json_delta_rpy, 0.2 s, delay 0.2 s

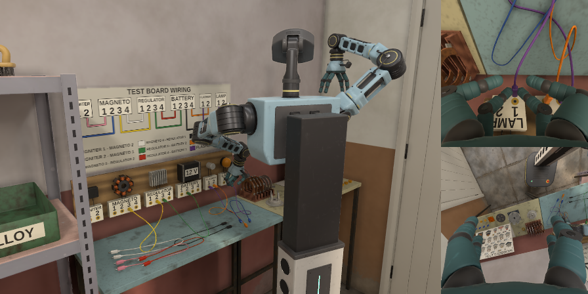R 266 -394 624, 0 0 -100, 0 100 0, 112, tips 19 -66 131, 19 66 131, -19 66 131, -19 -66 131. L 529 19 121, 33 10 -94, -30 96 0, 29, tips 19 23 109, 19 -23 109, -19 -10 133, -19 12 133. Base. Camera -946 686 692, 90 -37 -22, -38 -93 -1

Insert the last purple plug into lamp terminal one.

{"left": {"position": {"x": 5.9, "y": 1.9, "z": 0.6}, "rotation": {"roll": -0.1, "pitch": 0.3, "yaw": 0.0}, "grip": 0.27}}
